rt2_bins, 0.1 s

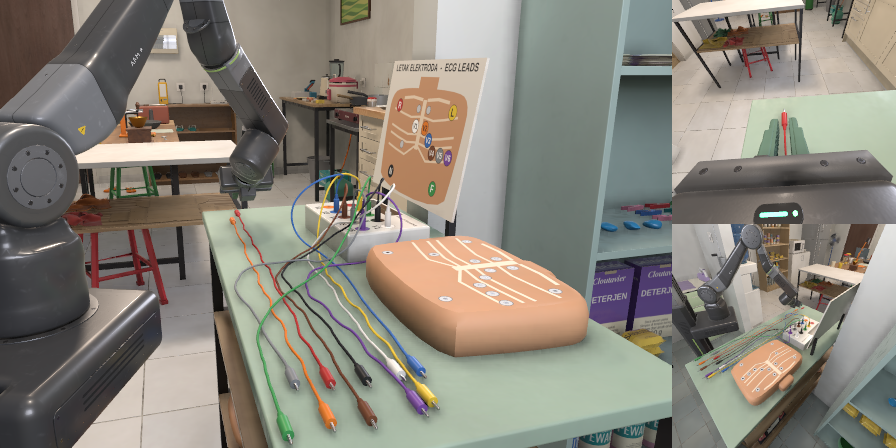R 697 -105 67, 79 35 -51, 40 -91 0, 14. Camera -551 -450 342, 96 9 -26, 10 -100 0

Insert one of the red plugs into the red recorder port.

0 129 129 123 128 128 127 224
